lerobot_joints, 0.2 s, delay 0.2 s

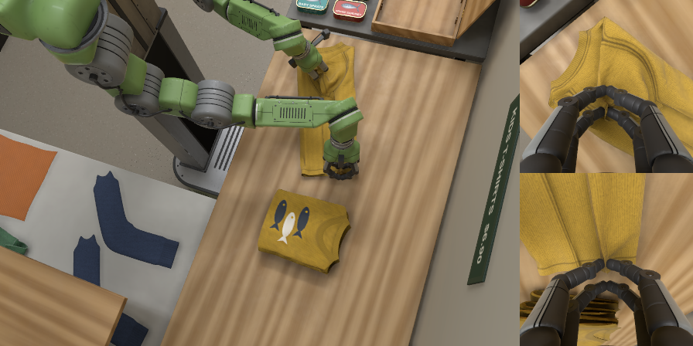R joints -14 3 51 35 21 -109 35, 553 -147 834, 6 -24 -97, 97 24 0, 0, tips 19 -9 145, 18 7 144, -18 5 144, -18 -5 144. L joints -23 -24 26 102 121 121 -63, 390 150 836, 20 24 -95, 77 -64 0, 0, tips 18 5 146, 18 -5 147, -18 -8 146, -18 8 146. Torso joints 770. Base. Camera 657 -511 2052, -25 23 -94, 93 33 -17
{"right_j1.pos": -13.6, "right_j2.pos": 2.9, "right_j3.pos": 50.9, "right_j4.pos": 35.5, "right_j5.pos": 20.6, "right_j6.pos": -108.5, "right_j7.pos": 34.6, "right_grip.pos": 0, "right_thumb_x.pos": 18.7, "right_thumb_y.pos": -8.8, "right_thumb_z.pos": 145.2, "right_index_x.pos": 18.4, "right_index_y.pos": 7.3, "right_index_z.pos": 144.1, "right_middle_x.pos": -18.4, "right_middle_y.pos": 5.2, "right_middle_z.pos": 143.6, "right_ring_x.pos": -18.4, "right_ring_y.pos": -5.1, "right_ring_z.pos": 143.5, "left_j1.pos": -22.6, "left_j2.pos": -23.9, "left_j3.pos": 26.3, "left_j4.pos": 101.7, "left_j5.pos": 120.7, "left_j6.pos": 121.5, "left_j7.pos": -62.5, "left_grip.pos": 0, "left_thumb_x.pos": 18.4, "left_thumb_y.pos": 5.3, "left_thumb_z.pos": 146.1, "left_index_x.pos": 18.4, "left_index_y.pos": -5.1, "left_index_z.pos": 147.1, "left_middle_x.pos": -18.4, "left_middle_y.pos": -8.2, "left_middle_z.pos": 145.9, "left_ring_x.pos": -18.4, "left_ring_y.pos": 7.7, "left_ring_z.pos": 145.6, "t1.pos": 770.5, "forward.pos": 0.0, "left.pos": 0.0, "turn_left.pos": 0.0}

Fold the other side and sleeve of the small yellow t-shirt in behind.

{"right_j1.pos": -13.6, "right_j2.pos": 2.9, "right_j3.pos": 51.0, "right_j4.pos": 35.5, "right_j5.pos": 20.6, "right_j6.pos": -108.6, "right_j7.pos": 34.6, "right_grip.pos": 0, "right_thumb_x.pos": 18.7, "right_thumb_y.pos": -3.0, "right_thumb_z.pos": 143.1, "right_index_x.pos": 18.4, "right_index_y.pos": -0.1, "right_index_z.pos": 141.9, "right_middle_x.pos": -18.4, "right_middle_y.pos": 0.0, "right_middle_z.pos": 141.5, "right_ring_x.pos": -18.4, "right_ring_y.pos": -0.1, "right_ring_z.pos": 141.5, "left_j1.pos": -22.6, "left_j2.pos": -24.0, "left_j3.pos": 26.3, "left_j4.pos": 101.7, "left_j5.pos": 120.7, "left_j6.pos": 121.5, "left_j7.pos": -62.5, "left_grip.pos": 6, "left_thumb_x.pos": 18.4, "left_thumb_y.pos": 12.5, "left_thumb_z.pos": 146.6, "left_index_x.pos": 18.4, "left_index_y.pos": -12.1, "left_index_z.pos": 146.5, "left_middle_x.pos": -18.4, "left_middle_y.pos": -12.9, "left_middle_z.pos": 146.9, "left_ring_x.pos": -18.4, "left_ring_y.pos": 13.4, "left_ring_z.pos": 146.6, "t1.pos": 770.5, "forward.pos": 0.1, "left.pos": -0.1, "turn_left.pos": 0.0}
